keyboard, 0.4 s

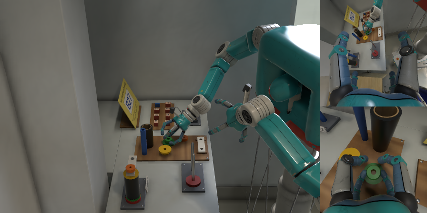R -10 1055 1489, -74 60 -29, 16 57 80, 43, tips 0 -25 121, 21 0 120, 0 31 123, -31 0 123. L 197 715 1090, -21 63 75, 84 -27 46, 126, tips 0 73 123, 73 0 123, 0 -73 123, -73 0 123. Base. Camera 1091, -2 51 86, 100 4 0

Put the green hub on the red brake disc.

R> d8 r39 s22 x15
